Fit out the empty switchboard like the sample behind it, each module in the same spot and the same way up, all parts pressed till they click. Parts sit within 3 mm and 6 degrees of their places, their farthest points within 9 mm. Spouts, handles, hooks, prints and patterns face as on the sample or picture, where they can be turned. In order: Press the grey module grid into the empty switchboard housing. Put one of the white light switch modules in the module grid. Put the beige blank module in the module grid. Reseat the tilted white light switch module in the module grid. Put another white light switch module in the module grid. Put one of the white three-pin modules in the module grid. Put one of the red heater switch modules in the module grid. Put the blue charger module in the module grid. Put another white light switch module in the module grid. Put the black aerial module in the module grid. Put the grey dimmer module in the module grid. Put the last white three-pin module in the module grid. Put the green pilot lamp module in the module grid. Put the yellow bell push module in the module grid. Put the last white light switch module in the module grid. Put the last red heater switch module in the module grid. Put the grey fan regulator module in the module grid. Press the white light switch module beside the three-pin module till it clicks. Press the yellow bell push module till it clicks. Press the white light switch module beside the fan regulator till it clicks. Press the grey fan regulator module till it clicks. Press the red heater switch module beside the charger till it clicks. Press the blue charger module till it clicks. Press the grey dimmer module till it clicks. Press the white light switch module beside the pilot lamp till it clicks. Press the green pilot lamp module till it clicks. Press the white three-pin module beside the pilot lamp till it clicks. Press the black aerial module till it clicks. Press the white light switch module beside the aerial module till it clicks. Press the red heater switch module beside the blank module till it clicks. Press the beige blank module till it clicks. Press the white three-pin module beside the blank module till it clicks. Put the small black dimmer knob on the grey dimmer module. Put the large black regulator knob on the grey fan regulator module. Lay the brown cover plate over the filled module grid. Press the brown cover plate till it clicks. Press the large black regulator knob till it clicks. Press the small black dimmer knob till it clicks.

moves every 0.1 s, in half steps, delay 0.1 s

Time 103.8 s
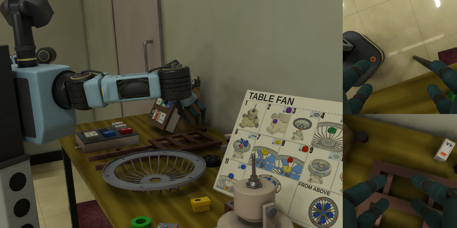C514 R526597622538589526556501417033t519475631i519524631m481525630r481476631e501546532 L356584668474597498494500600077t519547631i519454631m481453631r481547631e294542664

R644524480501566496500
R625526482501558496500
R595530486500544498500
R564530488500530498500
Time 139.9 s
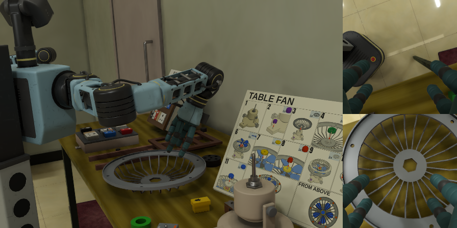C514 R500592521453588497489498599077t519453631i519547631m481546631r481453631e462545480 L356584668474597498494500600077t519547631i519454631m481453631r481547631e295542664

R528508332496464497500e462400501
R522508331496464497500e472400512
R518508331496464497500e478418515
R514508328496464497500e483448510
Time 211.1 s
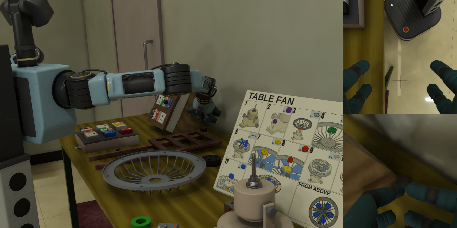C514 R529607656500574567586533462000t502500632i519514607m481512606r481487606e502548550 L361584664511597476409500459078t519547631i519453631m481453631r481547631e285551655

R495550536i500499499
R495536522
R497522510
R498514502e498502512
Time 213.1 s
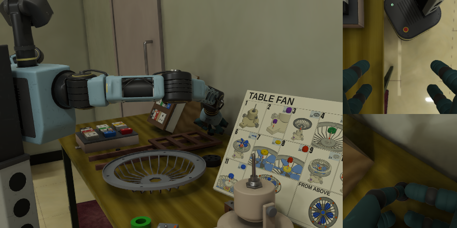C514 R535615645501574567586533462000t501500633i519513606m481512606r481487605e502552543 L361584664511597476409500459078t519547631i519453631m481453631r481547631e285551655

R501482494t499505497
R502466484t499503498
R500450472t499499500
R501438458t500497501
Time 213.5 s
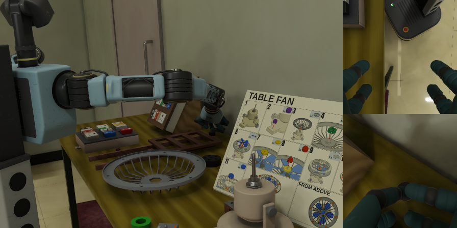C514 R536611643501574567586533462000t501504631i519513606m481512606r481487605e502550540 L361584664510597476409500459078t519547631i519453631m481453631r481547631e285551655

R500432452e494476451
R502438454t500498501e494476455
R501450464
R499468478
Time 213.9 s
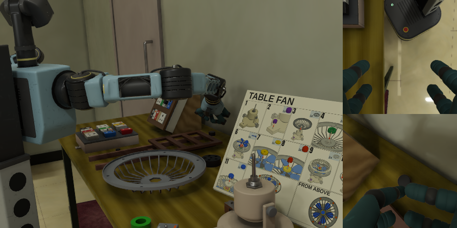C514 R536600636501574567586533462000t501501632i519513606m481512606r481487605e501547532 L361584664511597476409500459078t519547631i519453631m481453631r481547631e285551655

hold
R499494494
hold
R498498498
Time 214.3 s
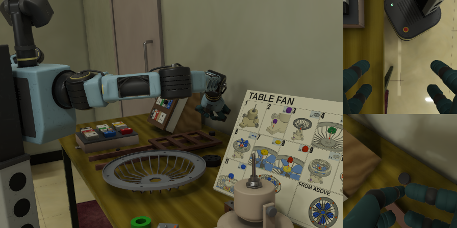C514 R536598635501574567586533462000t501501632i519513606m481512606r481487605e501546530 L361584664511597476409500459078t519547631i519453631m481453631r481547631e285551655

hold
Rt501496501i500501503m500502503r500498503
Rt505480505i500512515m500512515r500488515
Rt509460506i500531525m500532525r500468525
Rt513449501i500544522m500544522r500457522
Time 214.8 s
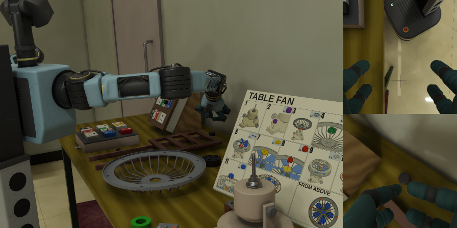C514 R536598635501574567586533462026t506482637i519524620m481523620r481476619e501546530 L361584664511597476409500459078t519547631i519453631m481453631r481547631e285551655

Rt512454495i500538513m500539513r500462513
Ri500524503m500524503
Rt504485495i500514499m500514499r500486499
Rr500492499
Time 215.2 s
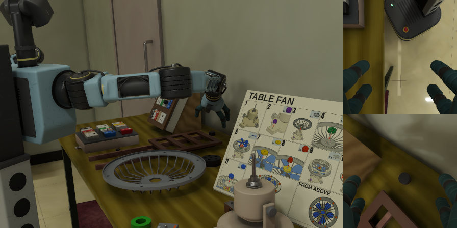C514 R536598635501574567586533462109t517437633i519562632m481562632r481439632e501546531 L361584664511597476409500459078t519547631i519453631m481453631r481547631e285551655

hold
R497488490498500500500t501499499
R495470475494500497500
R493448449486498496500
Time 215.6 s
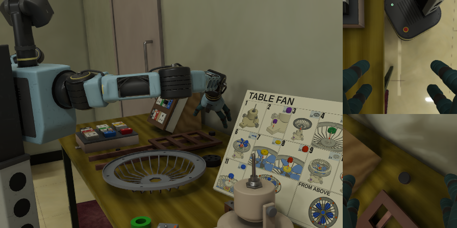C514 R536597634501575566586533462112t519434631i519566631m481565631r481434631e501546529 L361584664511597476409500459078t519547631i519453631m481453631r481547631e285551655

R488430420477498493500
R485418397469496492500
R483412381463496489500
R482412373459494489500
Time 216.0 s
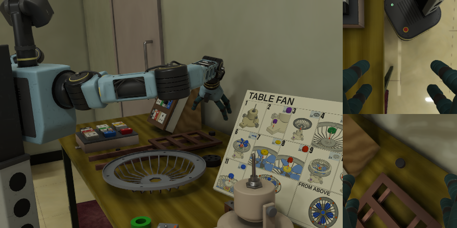C514 R534585618504584554588523459112t519434631i519566631m481566631r481434631e498544520 L361584664511597476409500459078t519547631i519453631m481453631r481547631e285551655

R483416369459494489500
R484426373459494491500
R485436383463496491500
R487452399469496492500
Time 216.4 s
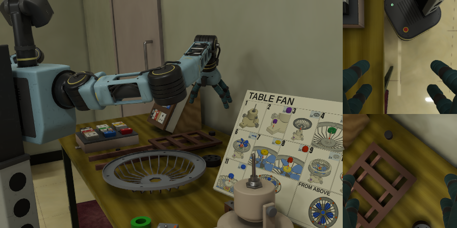C514 R532572597508593535591508459112t519434631i519566631m481566631r481434631e495545513 L361584664511597476409500459078t519547631i519453631m481453631r481547631e285551655

R488470422474498495500
R491486444482498498500
R494494469488498498500
hold
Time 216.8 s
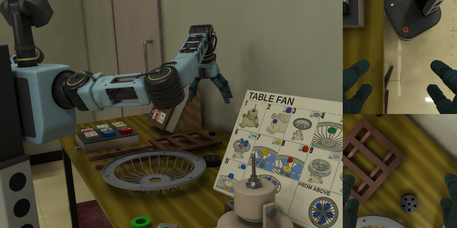C514 R530569587510596525591501459112t519434631i519566631m481566631r481434631e494546510 L361584664511597476409500459078t519547631i519453631m481453631r481547631e285551655

hold
hold
B500500499
B500500490
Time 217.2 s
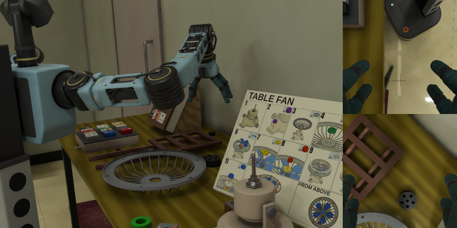C514 R530569586510597524591500460112t519434631i519566631m481566631r481434631e494545510 L361584664511597476409500459078t519547631i519453631m481453631r481547631e285551655

B500501473
B500501455
B499502442
B499502438
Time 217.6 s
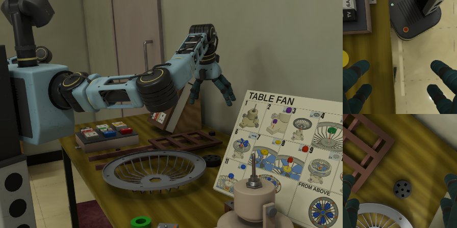C514 R532569568513597522586500449112t519434631i519566631m481566631r481434631e486545496 L373584666508597475404500470078t519547631i519453631m481453631r481547631e296551665

B499502441
B500501452
B500501468
hold
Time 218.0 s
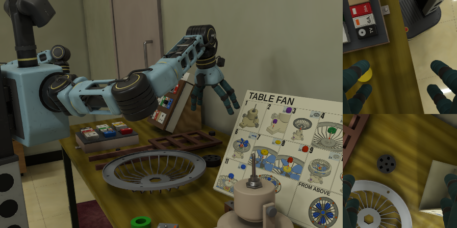C514 R530569546516597520578500437112t519434631i519566631m481566631r481434631e475546481 L387584665504597474401500484078t519547631i519453631m481453631r481547631e311551676

hold
hold
hold
hold
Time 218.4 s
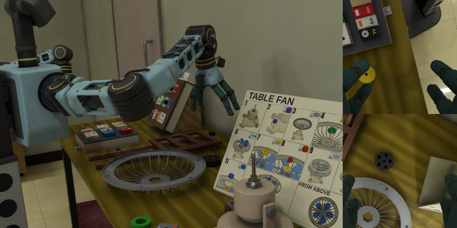C514 R530569546516597520578500437112t519434631i519566631m481566631r481434631e475545481 L387584665504597474401500485078t519547631i519453631m481453631r481547631e311551676

R489496476502498498500t500508500i500493500m500493500r500508500
R480496453502494498500t500512500i500488500m500488500r500512500
R464504417504490497500t500512500m500489500
R456516389504486497500t500511499i500490499m500489499r500510499
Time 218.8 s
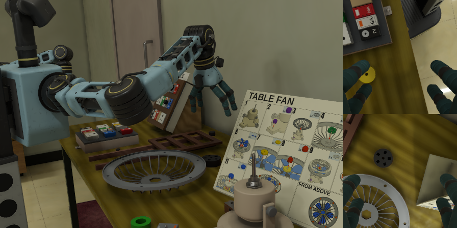C514 R528569539517596522579500439095t519445631i519556632m481556632r481444632e471549477 L387584665504597474401500485078t519547631i519453631m481453631r481547631e311551676

R448530370507482495500t500505500i500491500m500491500r500509500
R444538360507482495500t500505500i500496500m500496500r500504500
R442544357508480497500i500496500m500497500r500504500
R442548357508480497500t500506500i500494500m500494500r500505500e375538455
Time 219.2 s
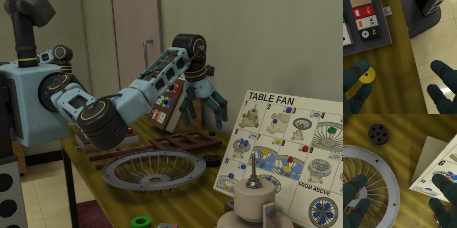C514 R519574517518594528585500448081t519452631i519549631m481549631r481450631e454561467 L387584665504597474401500485078t519547631i519453631m481453631r481547631e311551676

R442550357506480497500t500501500i500498500m500498500r500503500e372520463
R442550357506482497500r500501500e377506472
R442550357506482497500e387504483
R442552359506482497500
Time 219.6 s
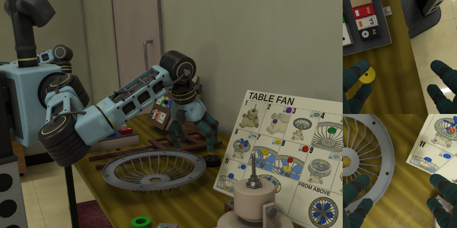C514 R510583494516592535591500458077t519453631i519547631m481546631r481453631e433564462 L387584665504597474401500485078t519547631i519453631m481453631r481547631e311551676

R444556360506482497500
R443558362506482497500e436502500
R445560364506482497500e450492499
R447562366506484497500
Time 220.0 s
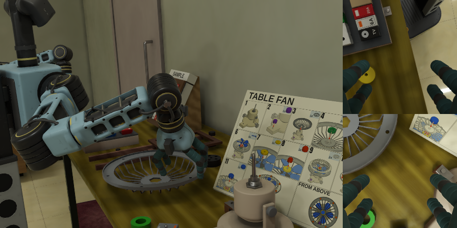C514 R501592471514590541595500467077t519453631i519547631m481546631r481453631e421564461 L387584665504597474401500485078t519547631i519453631m481453631r481547631e311551676

R453560381506486499500
R459558398504488499500e496490497
R471552426502490500500e500486498
R480546451e503486496
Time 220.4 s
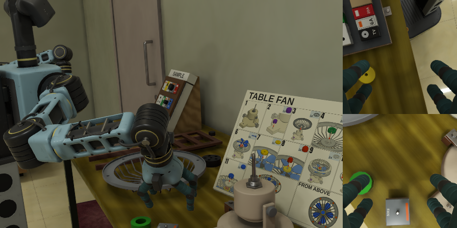C514 R494602453512588546597500475077t519453631i519547631m481546631r481453631e419563461 L387584665504597474401500485078t519547631i519453631m481453631r481547631e311551676

R489530474500496500500
R495516489
hold
hold
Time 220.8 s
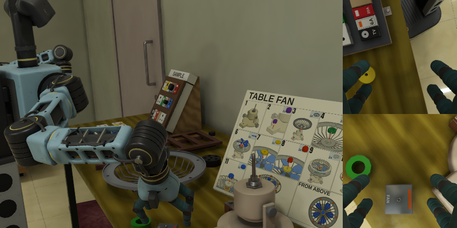C514 R493605450511588546597500476077t519453631i519547631m481546631r481453631e420562461 L387584665504597474401500485078t519547631i519453631m481453631r481547631e311551676

hold
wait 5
R499512506t500512500i500489500m500489500r500511500
R499524508
R499530508t500512500i500489500m500489500r500511500
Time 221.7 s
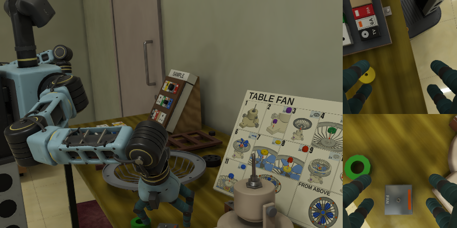C514 R493607450511588546597500476062t519462631i519540632m481540631r481460632e419563461 L387584665504597474401500485078t519547631i519453631m481453631r481547631e311551676

R497526506t500512500i500489500m500489500r500511500
R497518504t500505500i500489500m500489500r500511500
Rt500505500i500495500m500495500r500505500
Rt500503500i500495500m500495500r500505500
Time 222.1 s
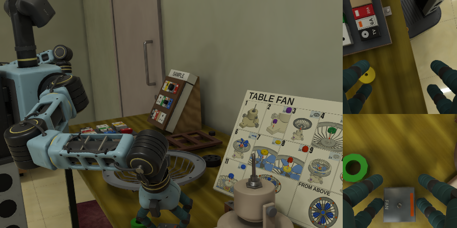C514 R492611451511588546597500476042t519471631i519529632m481529632r481470632e419564462 L387584665504597474401500485078t519547631i519453631m481453631r481547631e311551676

R500496500t500505499i500494498m500493498r500507498
R502474502t500510498i500485496m500484496r500516496
R506450513t500515495i500477492m500475492r500525492
R526438548500496500500t500498501i500503501m500497500r500503500
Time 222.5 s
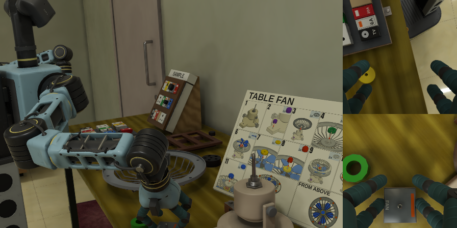C514 R493608452511588546597500476019t519481629i519517628m481528631r481472631e419563461 L387584665504597474401500485078t519547631i519453631m481453631r481547631e311551676

R545442589500492500500
R558454625500488500500i500513504m500497500r500503500
R562464643500486500500m500496499r500505499
R556472655500486500500m500495499e546502500
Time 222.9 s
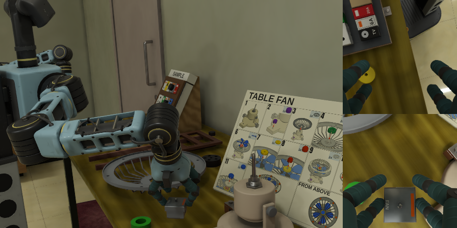C514 R501599469509589545598500482034t519475631i519525631m481529632r481471632e423561461 L387584665504597474401500485078t519547631i519453631m481453631r481547631e311551676

R550476660502486500500t500499500m500494499r500506499
R541478663502486500500r500506499
R533480664502486500500m500493499r500507499
R525482667502486498500
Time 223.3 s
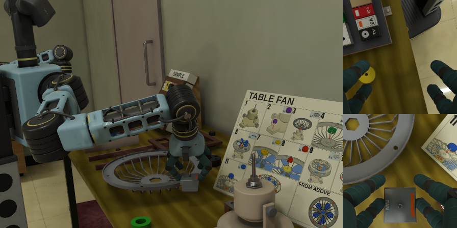C514 R509596495504589546599501490035t519474631i519526631m481529632r481471632e432560461 L387584665504597474401500485078t519547631i519453631m481453631r481547631e311550676

R518484668502486498500m500492499r500508499e567490509
R510486669502486498500r500508498e575490514
R502486668502486498500m500492498r500509498e578490518
R494486669502486498500m500491498e585482525
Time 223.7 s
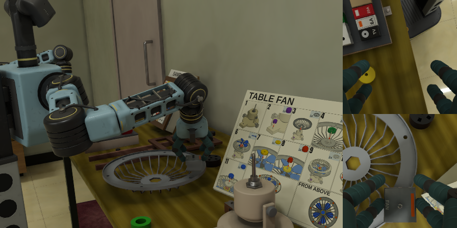C514 R511594523501589546600500498036t519474631i519526631m481529632r481472631e444558463 L387584665504597474401500485078t519547631i519453631m481453631r481547631e311551676

R486486668502486500500r500509498e591476532
R476488666502486500500m500490498r500510498e594474540
R470490666502486500500e594474549
R462490665504486499500m500489498
